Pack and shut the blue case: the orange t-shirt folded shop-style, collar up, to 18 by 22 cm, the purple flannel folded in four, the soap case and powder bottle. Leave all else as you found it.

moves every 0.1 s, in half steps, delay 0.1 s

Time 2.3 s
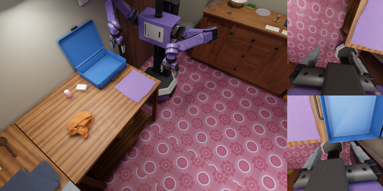C556 R441724509500600500416500555094e429654591 L538723441500600500416500555094e608675486

hold
B500500502
B500500507
B501500516
B501500524
L503500499 B501500532
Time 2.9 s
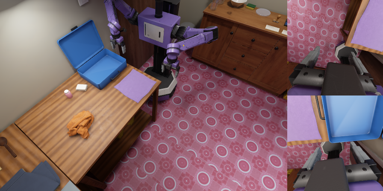C556 R443724507500600500415500553094e429654589 L540723441500600500415500553094e610675487

R503500499 B501500539
B502500546
L502500501 B502500553
B502500559
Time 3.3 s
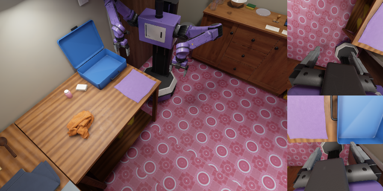C556 R452724497500600500410500544094e429654577 L556723442500600500410500544094e620675496

B502500565
R503498499 L504500501 B503500570
B503500574
B503500578
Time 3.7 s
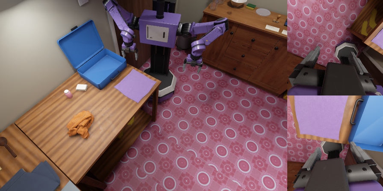C556 R469724483500600500404500526094e433654557 L582723448500600500404500526094e635675512

B503500581
B503500584
B503500586
B503500588
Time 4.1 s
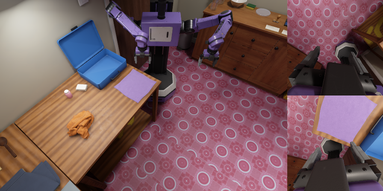C556 R495723470500600500400500503094e442654534 L613723462500600500400500503094e649675537

B504500588
B504500587
B503500586
B503500585
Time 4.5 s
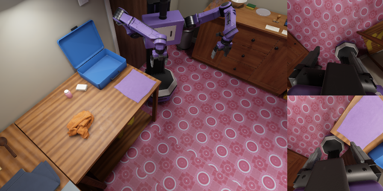C556 R525723463500600500402500478094e458654511 L641723485500600500402500478094e658675567

B503500582
B503500578
B503500574
B503500569
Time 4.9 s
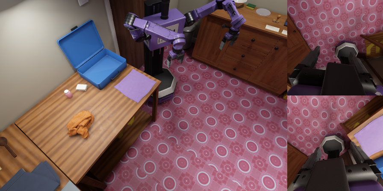C556 R554723464500600500410500456094e477654495 L662723512500600500410500456094e658675596

B502500564
B502500558
R497500501 L498498499 B502500552
B502500545
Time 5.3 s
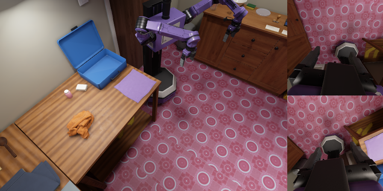C556 R576723469500600500420500439094e495654485 L673723537500600500420500439094e654675619

B502500538
B501500531
R498500499 L499500497 B501500523
B501500515
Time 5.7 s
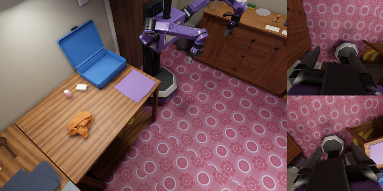C556 R589724474500600500428500431094e507654481 L677723553500600500428500431094e649675632

R497500497
B503500502
L499500497 B510500500
B519500500
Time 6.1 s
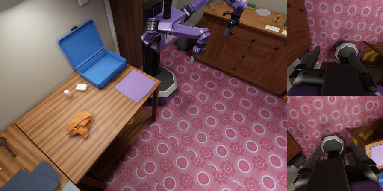C556 R592724475500600500430500429094e510654480 L678723557500600500430500429094e648675634

B529500500
B537500500
B545500500
B552500500
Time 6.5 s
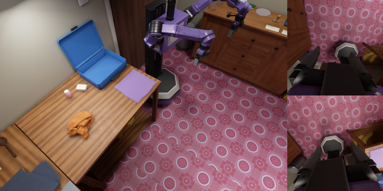C556 R600723468500600500430500429094e517654472 L686723548500600500430500429094e656675626

R500500500 B558500501
B563500500
B567500500
B571500500
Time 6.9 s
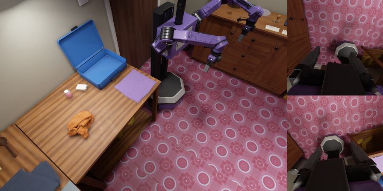C556 R616723451500600500430500429094e534654456 L703723532500600500430500429094e673675610

B573500500
B573500499
L500500500 B573500499
B571500500
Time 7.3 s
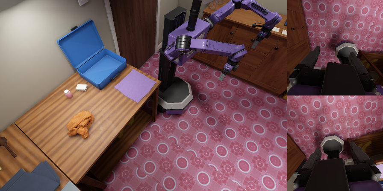C556 R638724430500600500430500429094e555654434 L724723510500600500430500429094e694675589

B569500500
B564500500
B560500499
B554500500
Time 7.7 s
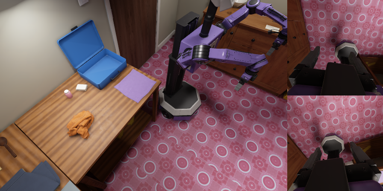C556 R658724409500600500430500429094e575654414 L745723490500600500430500429094e714675568

B547500500
B539500500
B531500499
B523500500
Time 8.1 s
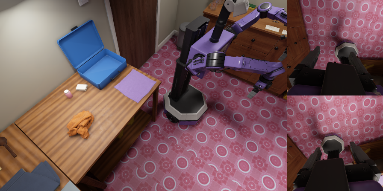C556 R673724395500600500430500429094e590654400 L759723476500600500430500429094e729675554

B514500500
B506500499
B503500495
B505500488
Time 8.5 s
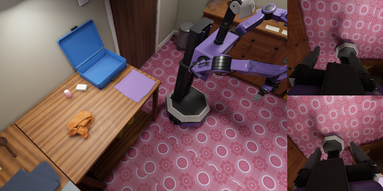C556 R677724390500600500430500429094e594654395 L764723471500600500430500429094e734675549

B509500479
L502502494 B513500471
B517500464
R499500497 B521499458
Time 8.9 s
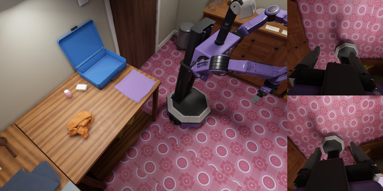C556 R674723385500600500426500433094e592654394 L764723461500600500426500433094e739675541

L499498497 B524499451
B527499445
L499500496 B530498440
B532498433
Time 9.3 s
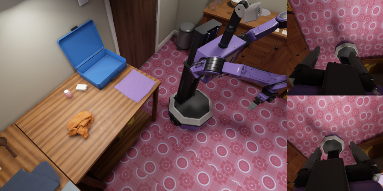C556 R664723372500600500417500444094e584654392 L765723434500600500418500443094e750675516

B535498429
R496500499 B537497425
B539497421
B540497418
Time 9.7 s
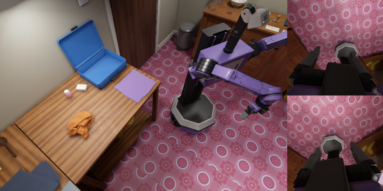C556 R647723354500600500408500462094e573654390 L758723394500600500408500462094e760675478

B542497417
L498500499 B542496414
B543496413
B543496414
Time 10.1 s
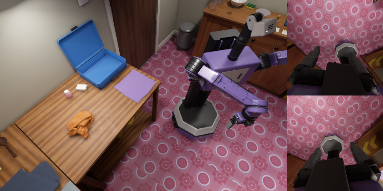C556 R622723337500600500401500485094e559654391 L740723350500600500401500485094e762675430

B543496415
B542496415
B541496417
B540497420
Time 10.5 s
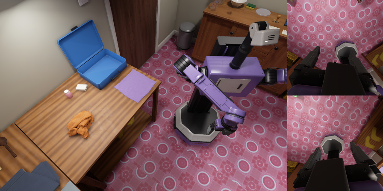C556 R593723327500600500401500511094e545654395 L710723309500600500401500511094e752675382

B538497423
L499498502 B536497426
B534497430
B532497437
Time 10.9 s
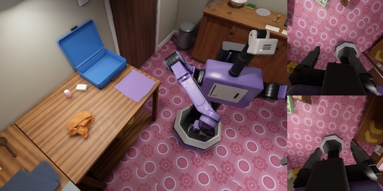C556 R565724325500600500406500533094e534654402 L675723281500600500406500533094e733675342

L501498503 B529498442
R502500501 B526498448
B523498454
B520498460
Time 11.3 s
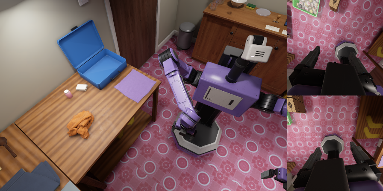C556 R544724328500600500413500549094e527654409 L644723265500600500413500549094e712675315

B516499468
L502500501 B513499475
B509499481
L504500501 B505499488
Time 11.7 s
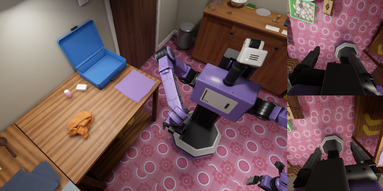C556 R532724330500600500418500558094e523654413 L626723258500600500418500558094e698675301

R503498499 L504500501
hold
L504498501
hold
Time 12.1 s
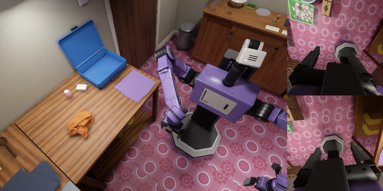C556 R531723331500600500419500559094e523654413 L623723257500600500419500559094e696675299

hold
hold
hold
hold
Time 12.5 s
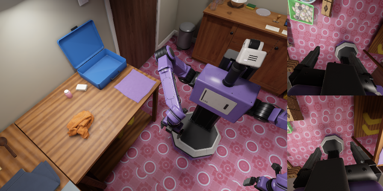C556 R530723331500600500419500559094e523654413 L623723257500600500419500559094e696675298

B501500500
B506500500
B515500501
B524500503
